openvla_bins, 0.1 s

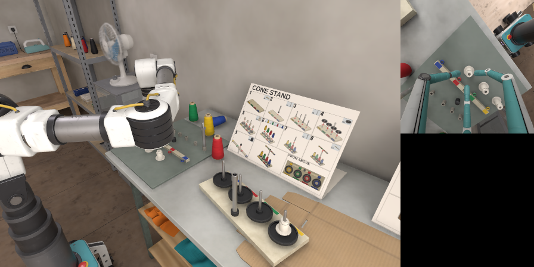R -168 32 1034, 7 87 49, -86 -20 47, 39, tips 0 -26 199, 23 13 199, -23 13 199. Base. Camera 630, -6 -86 -50

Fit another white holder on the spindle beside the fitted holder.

128 131 130 128 128 128 57 128 128 128 128 128 128 128 128 128 128 128 128
